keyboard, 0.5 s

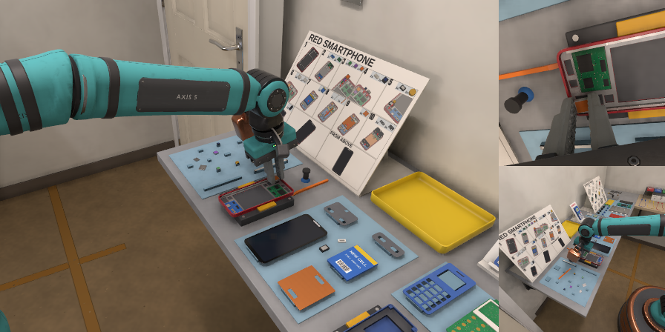R 60 555 764, 16 98 9, -85 18 -50, 15. Camera 594, 0 57 82, 100 0 0

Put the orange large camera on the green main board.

> f2 s1 x2
